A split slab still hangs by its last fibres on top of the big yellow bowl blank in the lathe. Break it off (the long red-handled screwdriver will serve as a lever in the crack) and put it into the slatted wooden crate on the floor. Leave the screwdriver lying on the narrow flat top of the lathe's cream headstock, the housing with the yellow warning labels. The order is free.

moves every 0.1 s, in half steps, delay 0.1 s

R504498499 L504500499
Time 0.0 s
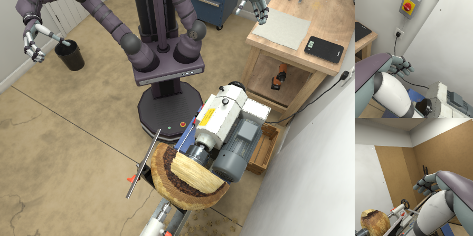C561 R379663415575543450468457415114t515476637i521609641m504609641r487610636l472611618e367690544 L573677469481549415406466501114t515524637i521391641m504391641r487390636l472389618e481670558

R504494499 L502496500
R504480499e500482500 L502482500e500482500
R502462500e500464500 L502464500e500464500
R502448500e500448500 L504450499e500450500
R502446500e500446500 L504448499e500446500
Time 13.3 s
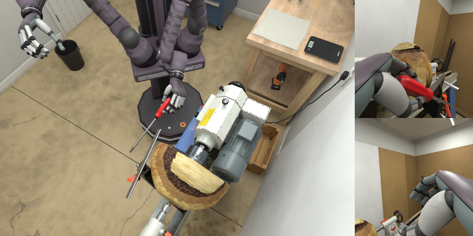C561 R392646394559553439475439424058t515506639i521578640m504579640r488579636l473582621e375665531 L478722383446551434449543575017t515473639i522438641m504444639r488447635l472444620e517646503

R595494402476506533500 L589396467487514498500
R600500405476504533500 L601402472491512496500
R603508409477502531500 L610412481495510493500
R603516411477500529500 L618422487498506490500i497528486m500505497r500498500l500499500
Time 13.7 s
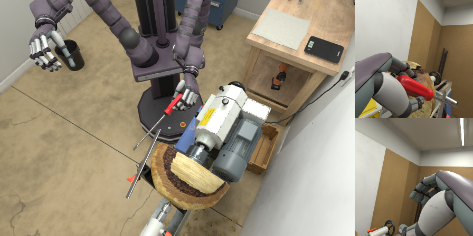C561 R408645376545555430488426434058t515506639i521578640m504579640r488579636l473582621e383656519 L493705376441548435457549576017t515473639i522438641m504444639r488449635l472445620e532645509

R604522415477498529500 L623434495506502489500
R607528420477496527500 L626448500516496487500r500499500
R606534425478494525500 L623466503526490487500m501504498r500503499l500501500
R605542431478494523500 L613484503535484489500
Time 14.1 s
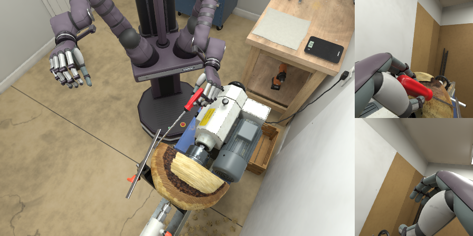C561 R426649360537552423503417444058t515506639i521578640m504579640r488579636l473582621e392650505 L515695375445556438461548579017t517473638i519437641m503445639r488447635l472444620e542646516

R604546435479494520500 L596498502537482491500
R604552439479492518500 L584508500539480490500t503469488i500530486r500498501l500499500
R606558445479492516500 L579514497539476490500e419490469
R607564451478490514500 L575518496537472491500e418494457
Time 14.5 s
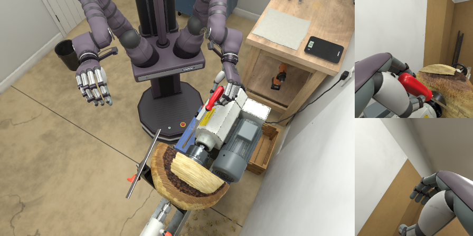C561 R444658348534547419516412455058t515506639i521578640m504579640r488579636l473582621e398648491 L532696375454572448454532583016t516472638i525438641m504445638r488449634l472444620e534645514

R606570457478490512500 L568526493535472493500i492530484m500503499r500501500l500501500
R607574461480490510500 L557536487529476494500t508469489i491530485m500505499
R606580467479488508500 L548544483526480495500t510469488i489529485m500505498r500501500
R605584474481488506500 L537548481519486494500t514466487i488534483m501509497r500503499l500501500
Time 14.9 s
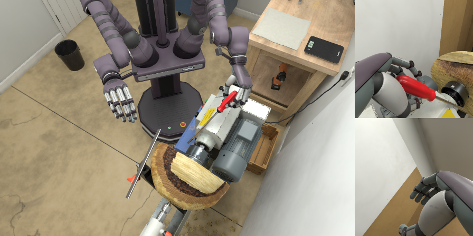C561 R462670339536540415525409468058t515506639i521578640m504579640r488579636l473582621e405650476 L544702374465583457443517580013t510470638i527438641m503445640r488449635l472445620e524645505

R600586481480488504500 L527542483515488495500t512467487i496534486m501508497l500501500
R593584488482490501500 L517526491t507465487i501536484l500501500
R580578495484492499500 Lt503465487i496537482m500505498r501502500l500501500
R565564500487494498500 Li493538481l500501500
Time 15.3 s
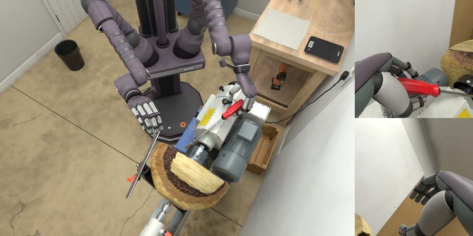C561 R479684335540531414529406480058t515506639i521578640m504579640r488579636l473582621e413654462 L548709371469587463438511578014t519472639i524437642m504449640r488452634l472446620e521647498

R545546501489496498500
R525526501
R511510502 Li498537482m501505497r500501500l500501500
hold
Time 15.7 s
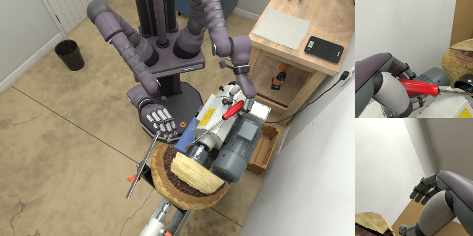C561 R487692335543526413528405486058t515506639i521578640m504579640r488579636l473582621e417657456 L548709371469587463438511578015t518472639i520436642m503447640r489453634l472447620e521647498

hold
Lt502465486i497538481r500501500l500501500
hold
hold
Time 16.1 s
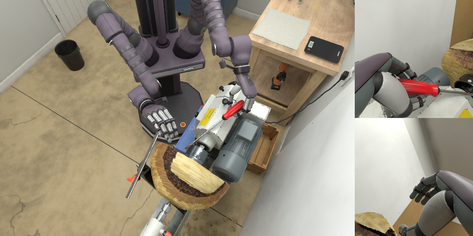C561 R487692335543526413528405486058t515506639i521578640m504579640r488579636l473582621e417657456 L548709371469587463438511578015t518472639i522436642m504447640r489454634l472448620e521647498

Lt501466487r499499500l500501500
R499496504 L499498504
L499498504500500498500
hold
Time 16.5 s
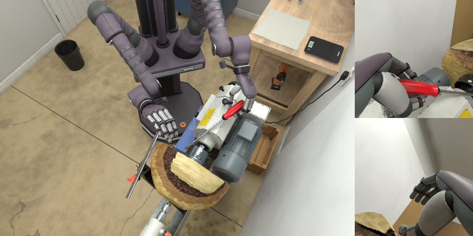C561 R487692335543526413528405486058t515506639i521578640m504579640r488579636l473582621e417657456 L548709371469587462438511578015t517472639i522437642m504447640r488454634l472449620e521647498

hold
L503492504497500505500
L503486504492500512500
L505482505487498519500
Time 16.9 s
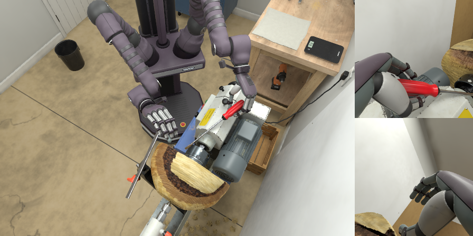C561 R487692335543526413528405486058t515506639i521578640m504579640r488579636l473582621e417657456 L548709371468587462438511578015t517472639i522437642m504447640r488453634l472449620e522647499

L505482505486498521500
L503484506486496521500
L505488505485494519500
L503494506483492519500
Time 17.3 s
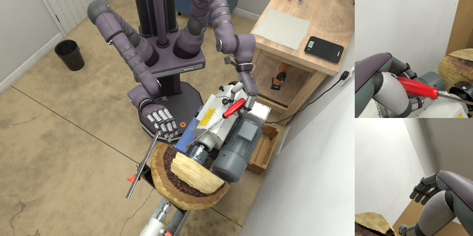C561 R487692335543526413528405486058t515506639i521578640m504579640r488579636l473582621e417657456 L549706371458579455436510576015t514473639i522438642m504447640r488453634l472449620e529646503

L502500508483488518500
L502504510483486516500
L500506510485484515500t508464486i497535482
L500508510484484513500
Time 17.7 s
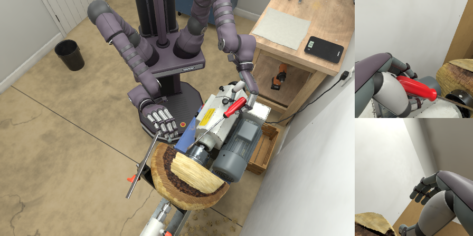C561 R487692335543526413528405486058t515506639i521578640m504579640r488579636l473582621e417657456 L549706371454569444430510571015t512473639i522438642m504447640r488453634l472449620e531646506

L500508508484484513500
L500508508486486513500
L499506506488488511500
L501504506491492508500m501504498
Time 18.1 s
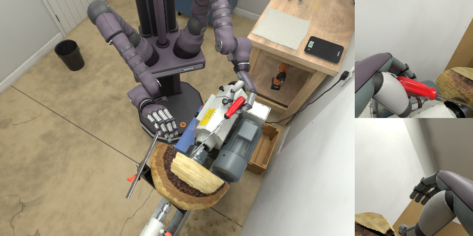C561 R487692335543526413528405486058t515506639i521578640m504579640r488579636l473582621e417657456 L549707372454560435423510563016t514473639i519438642m504448640r488453634l472449620e530645507

hold
hold
hold
R506504511507494497500t500505500i500495500m500494500r500494500l500494500 Lm500503499
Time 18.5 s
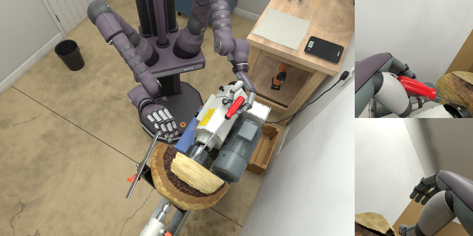C561 R487692335543526413528405486058t515506639i521578640m504579640r488579636l473582621e417657456 L549707372454557432421510561016t515473639i519438642m505448640r488453634l472449620e531645507

R512510520515490493500t500511500i500489500m500488500r500488500l500488500
R520516529522484490500i500489500r500489500
R525520534528480488500t500507500i500496500m500495500r500495500l500495500
R530524537532478488500t500496500m499500500r500498500l500498500
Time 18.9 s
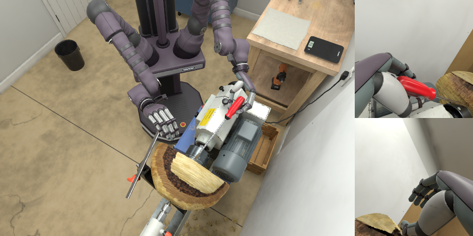C561 R490694339549531419525406479037t515516640i521567640m504567640r488568636l473571621e416656458 L549707372454557432421510561016t515473639i519438642m504447640r488453634l472449620e531645507

R532528537534478485500t501509498i500493498m500497499
R531528535534478485500t500502500i500498500m500499500
R533530532534478485500t500513498i500494499m501496499
R537532525532478486500t499497501i500503501m500501501
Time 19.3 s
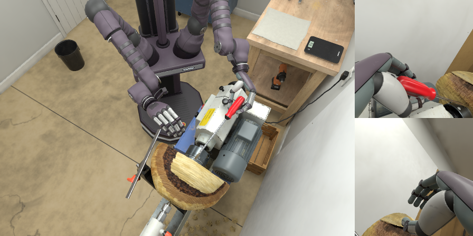C561 R496700345562542434521410463030t516520639i521564640m504566640r488567636l473570621e414656459 L549707372454557432421510561016t515473639i519438642m504447640r488453634l472449620e531645507

R544538516530480488500
R550542505528480488500
R553546498528482488500
R554546496526482489500
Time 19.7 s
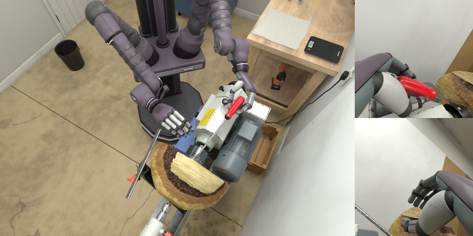C561 R505707348573547451520416449033t515518640i521566640m504566641r488567636l473570621e416659453 L549707372454557432421510561016t515473639i519438642m504447640r488453634l472449620e531645507

R552544494524484489500
R546538495520486490500
R536530495517490493500 Lt504464487m500502500
R520518498511494494500
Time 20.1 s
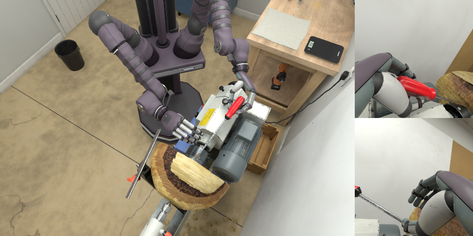C561 R514715347580549465520423440034t515518640i521566640m504566641r488567636l473570621e418664446 L549707372454557432421510561016t515473639i519438642m504447640r488453634l472449620e531645507

hold
hold
hold
hold
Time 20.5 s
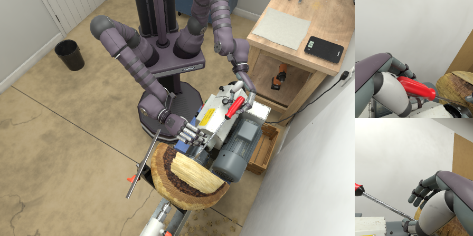C561 R516717347582548468520425437034t515518640i521566640m504566641r488567636l473570621e419665445 L549707372454557432421510561016t513473640i519438642m504447641r488453634l472449620e531645507

R514506497498500502500t500504500i500496500m500496500r500496500l500496500
R529516492t501510498i500496499m500497499 Lt507464486m500504498
R539520489498502502500t500503500i500497500m500497500
R537520489t501510498i500495499m500497499
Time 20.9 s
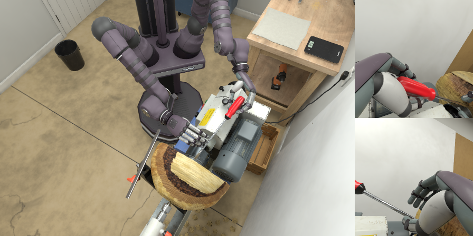C561 R520719346581549468521425437023t515524639i521562640m504563640r488563636l473566621e421667443 L549707372454557432421510561016t514473640i519438642m504447641r488453634l472449620e531645507

R523512493498502500500t500497501i500502501m500501500
Ri500501501m500500501
Rm500501501
hold
